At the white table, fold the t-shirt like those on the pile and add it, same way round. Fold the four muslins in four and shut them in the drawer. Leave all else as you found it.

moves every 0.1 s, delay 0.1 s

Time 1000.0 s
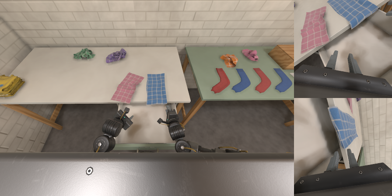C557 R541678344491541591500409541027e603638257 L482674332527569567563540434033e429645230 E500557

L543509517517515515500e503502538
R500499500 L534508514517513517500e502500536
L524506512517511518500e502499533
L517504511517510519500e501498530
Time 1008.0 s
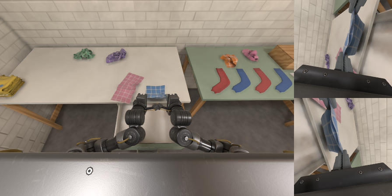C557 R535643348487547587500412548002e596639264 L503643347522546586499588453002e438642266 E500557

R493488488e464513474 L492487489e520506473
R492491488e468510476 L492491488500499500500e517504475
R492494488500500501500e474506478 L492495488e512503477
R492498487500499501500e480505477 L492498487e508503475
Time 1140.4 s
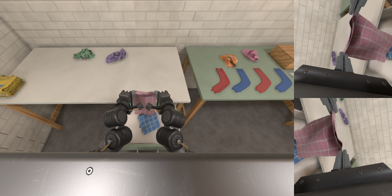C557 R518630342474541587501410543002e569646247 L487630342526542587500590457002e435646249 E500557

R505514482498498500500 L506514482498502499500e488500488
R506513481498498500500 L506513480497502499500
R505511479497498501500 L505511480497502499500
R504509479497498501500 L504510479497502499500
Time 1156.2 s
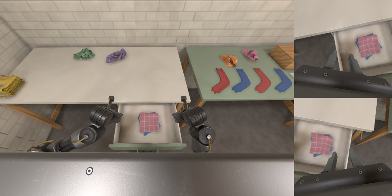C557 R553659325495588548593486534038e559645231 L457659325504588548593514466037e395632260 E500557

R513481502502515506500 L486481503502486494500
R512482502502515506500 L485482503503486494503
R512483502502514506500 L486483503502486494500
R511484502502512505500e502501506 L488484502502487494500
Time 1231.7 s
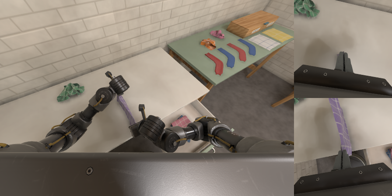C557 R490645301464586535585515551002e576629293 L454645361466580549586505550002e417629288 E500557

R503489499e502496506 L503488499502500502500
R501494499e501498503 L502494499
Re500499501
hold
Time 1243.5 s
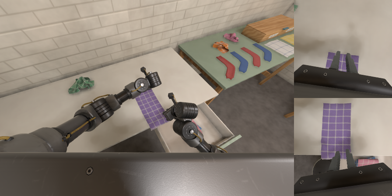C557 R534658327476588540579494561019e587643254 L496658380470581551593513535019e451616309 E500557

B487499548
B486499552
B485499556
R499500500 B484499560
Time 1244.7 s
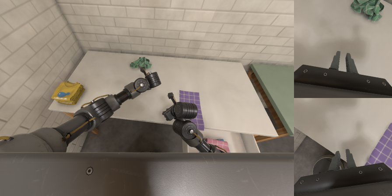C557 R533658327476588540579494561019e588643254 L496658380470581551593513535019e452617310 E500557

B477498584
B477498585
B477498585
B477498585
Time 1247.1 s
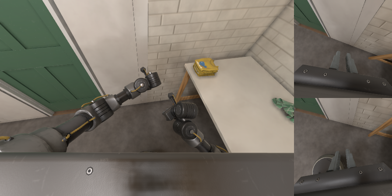C557 R534658327476588540579494561019e587643255 L496658380470581551593513535019e451617309 E500557

L501500501 B495499519
B497499513
R501500500 B499499508
B498499504
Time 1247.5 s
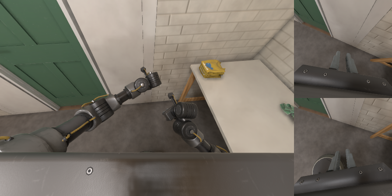C557 R534658327476588540579494561019e587643255 L497658381470581551593513535019e450616308 E500557

B490499502
B478499500
B466499495
B456500491
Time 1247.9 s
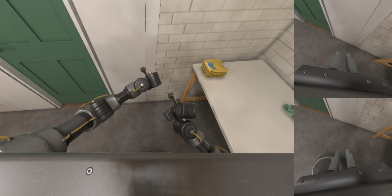C557 R534658326476589539579494561019e587643255 L496659380470581550593513535019e450616308 E500557

B447500490
B441501491
B437501491
B435501493
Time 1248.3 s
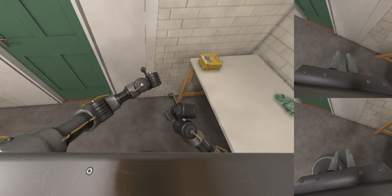C557 R534658327476588540579494561019e587643259 L496658380470581551593513535019e450616311 E500557

B435501494
L500499499 B438502494
B443502495
B451502498
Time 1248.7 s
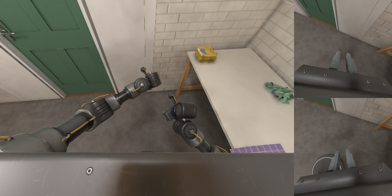C557 R534658327476588540579494561019e587643256 L497658381470581551593513535019e450616308 E500557

B460502500
B470501500
B483501501
hold
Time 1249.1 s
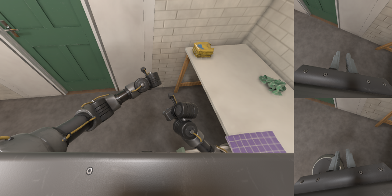C557 R534658328476588540579494561019e587643257 L497658381470580551593513535019e450617310 E500557

B500501497
B500501490
B500501482
B500501475
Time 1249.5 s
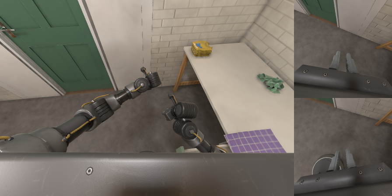C557 R534658327476589540579494561019e587643254 L497658380470581551593513535019e450616307 E500557

R501499498 L502499498 B500501467
B500501459
R501501501 B500501454
B500501448
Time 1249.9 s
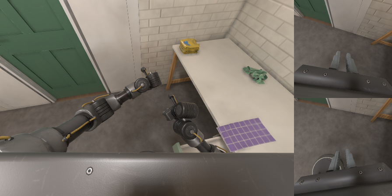C557 R534658327476588540579494561019e587643256 L497658380470581551593513535019e449616306 E500557

L501499499 B500501443
R501499499500501500500 B500501437
B500501431
B500501427
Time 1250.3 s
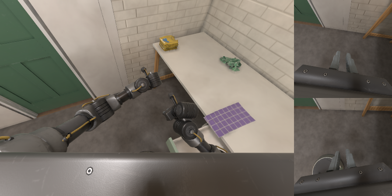C557 R534658327476589540579494561019e586643257 L497658380470581551593513535019e448616306 E500557

B500501424
R500500499 B500501422
B500501419
L501499500 B500501418
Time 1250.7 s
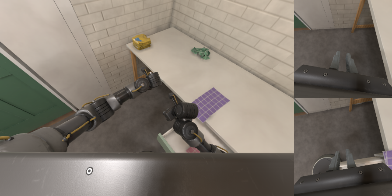C557 R534658327476589540579494561019e586643258 L497658380470581551593513535019e448616306 E500557

B501501416
B501502416
B500502415
B500502416
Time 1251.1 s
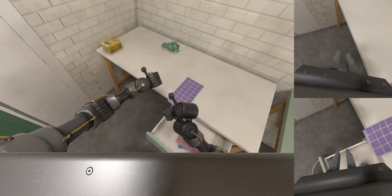C557 R534658327476589540579494561019e587643255 L497658380470581551593513535019e451616307 E500557

B501502418
B501502420
B501502422
B501502426
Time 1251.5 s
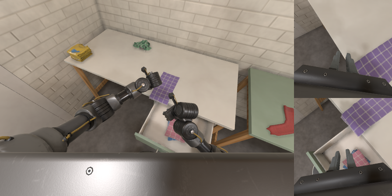C557 R534658327476589540579494561019e587643255 L497658380470581551593513535019e451616308 E500557

L499500499 B501502429
B501502435
B501502440
B501502445
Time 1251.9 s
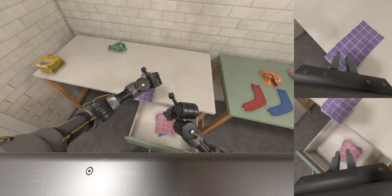C557 R534658327476588540579494561019e587643255 L497658380470581551593513535019e450616308 E500557

R499500500 L499500500 B501502451
B501502457
B502502463
L499500500 B502502470
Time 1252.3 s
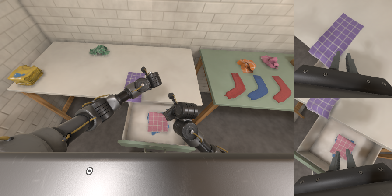C557 R534658327476588540579494561019e587643256 L497658380470581551593513535019e449616307 E500557

B501502476
R499500501 L499500500 B500502483
L499499499 B501502492
hold
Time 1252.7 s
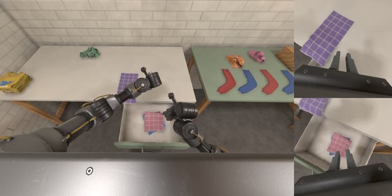C557 R534658327476588540579494561019e587643255 L497658380470581551593513535019e450616308 E500557

R499500500
L499501501
hold
hold
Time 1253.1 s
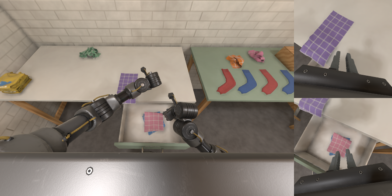C557 R534658327476589540579494561019e587643255 L497658380470581551593513535019e450616307 E500557

hold
hold
B500500500
L500501500500501500500
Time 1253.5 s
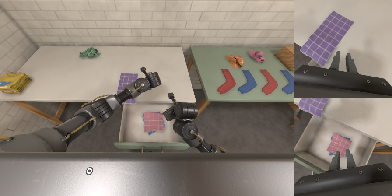C557 R534658327476589540579494561019e587643255 L497658380470581551593513535019e450616308 E500557

L499502499500502500500
L497505498499505501500
L495508498498508501500
L494510497498510502500
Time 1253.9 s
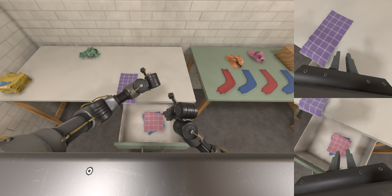C557 R534658327476588540579494561019e587643255 L496660380472581551594514530019e449617307 E500557

L492511496499513502500e484511490
L491513495499516503500e480514487
L488514493500518504500e477515485
L487514491500519505500e475514484
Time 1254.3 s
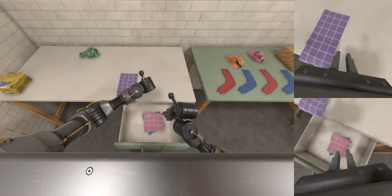C557 R534658327476589540579494561019e587643255 L492665378480581555598519507019e440623302 E500557

L485514490501521506500e473514481
L484513489502523508500e471513479
L482512486504523509500e470513477
L480510484505524511500e468512475
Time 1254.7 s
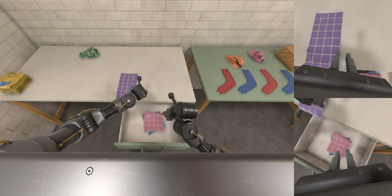C557 R534658327476589540579494561019e587643255 L485671373491578562593529477019e428629293 E500557

L478507482506524512500e467510474
L476504481507524513500e466508473
L475502479508523515500e466506472
L474499478509522516500e468504472
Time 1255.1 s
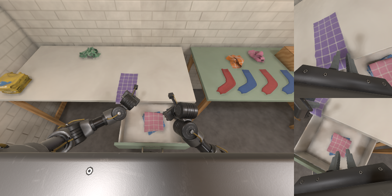C557 R534658327476589540579494561019e587643255 L476673365500571571573548452019e414633281 E500557

L473497477509520517500e469502472
L472495477509518518500e471500472
L472493477509517518500e473499474
L473492478508515518500e474497475
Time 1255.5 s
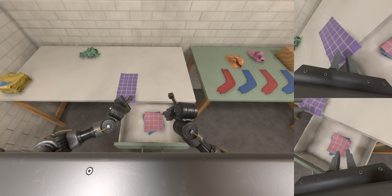C557 R534658327476588540579494561019e587643255 L464671355504562579544570443019e402633270 E500557

L473491479508513517500e477496477
L475491480507510516500e480495480
L477491482506509515500e483496482
L480491484506507514500e485496484
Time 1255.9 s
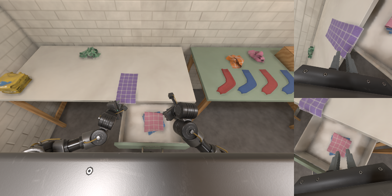C557 R534658327476589540579494561019e587643255 L453667347504555584517582445019e392631261 E500557

L482493487505506512500e488496487
L486494489503504510500e490496489
L490495492502503507500
L493497495502502504500
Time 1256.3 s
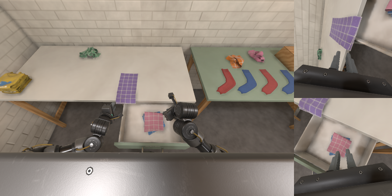C557 R534658327476588540579494561019e587643255 L447664342502551586501586449019e388629256 E500557

hold
hold
hold
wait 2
R498501501501499500500
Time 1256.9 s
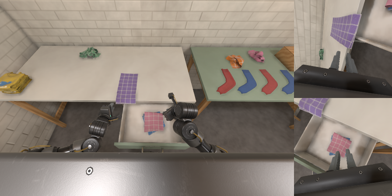C557 R534658327476589540579494561019e587643255 L446664341502550587499587450019e387628256 E500557

R493504505503497498500
R484510511506494495500e492501504
R474515517510490492500e486501507
R464518522515486490500e479502507
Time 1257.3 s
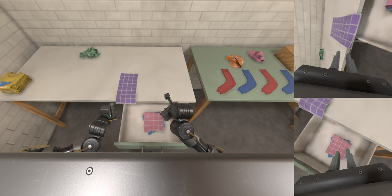C557 R529661330478587544575487565019e585643256 L446664341502550587499587450019e387628256 E500557

R455519524519482487500e474502507
R448518523522479484500e471501507
R442515520525477482500e469500507
R440510516526477482500e469499506
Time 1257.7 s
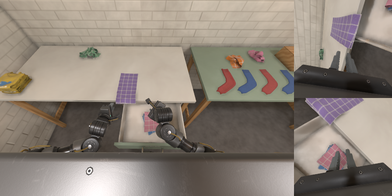C557 R507670341480575564546450573019e572644260 L446664341502550587499587450019e387628256 E500557

R441504511526478483500e471498506
R446499506525479484500e474497505
R454497502522482486500e479498504
R465496500517486489500e484498503
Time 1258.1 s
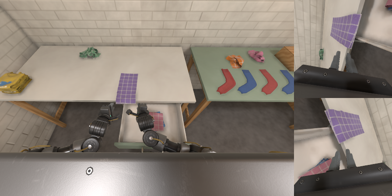C557 R485670344474555580511420558019e561643262 L447664341502550587499587450019e387629256 E500557

R477496499512491493500
R489498499
hold
hold
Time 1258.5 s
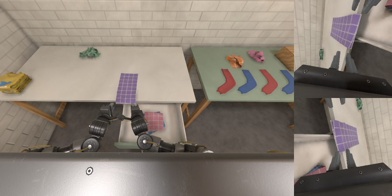C557 R479669344471548583501413550019e558642263 L446664341502550587499587450019e387628256 E500557

hold
hold
hold
R501500500
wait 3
R500503500501500500505 L500504500500500500505
R500506500501500500514 L500510501501500500514
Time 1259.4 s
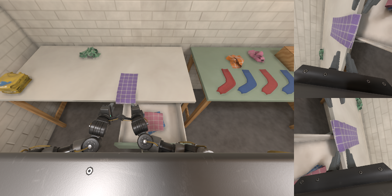C557 R479669344471548583501413550019e558642263 L446664341502550587499587450019e387628256 E500557

R500509501501500500500 L501515503
R500510502502501499510 L501518504502501500511
R500512503503501499500 L501520506
R500513504503501499510 L500521508502501500510
